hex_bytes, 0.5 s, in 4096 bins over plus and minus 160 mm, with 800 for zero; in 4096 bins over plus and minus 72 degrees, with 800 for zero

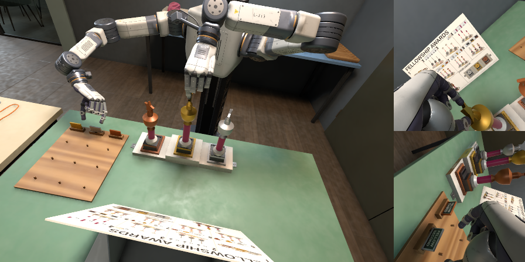R -357 548 588, -8 82 -57, 99 0 -14, 38, tips 15 10 124, 15 83 126, 6 44 74, -10 40 66, -21 39 59. L 21 322 506, -1 100 1, 25 0 97, 10, tips 14 -29 124, 16 -64 126, 6 -43 74, -10 -40 66, -22 -40 59. Base. Camera 1417, 8 69 72, 99 -12 0

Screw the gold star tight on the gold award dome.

8008008008008008009A98008008008008008008008008008008008008008008007F87FB806800805157E4F800800800800800800800800800800800800800800800800800800
